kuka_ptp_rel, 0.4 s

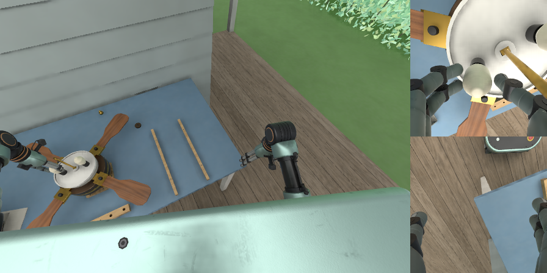R joints -9 10 119 10 -109 -85, 358 -269 246, 0 0 -100, 0 100 0, 126, tips 0 -75 146, 12 74 147, -12 74 147. L joints 13 50 58 48 -82 51, 421 631 227, -1 0 -100, -26 -97 0, 38, tips 0 28 145, 12 -27 146, -12 -27 147. Torso joints 931. Base. Camera 119 -5 916, 50 -5 -87, -10 -99 0

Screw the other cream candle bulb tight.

L: PTP_REL {A1 -0.65, A2 0.27, A3 0.73, A4 0.40, A5 0.23, A6 7.33}
L: GRIP(37.9)
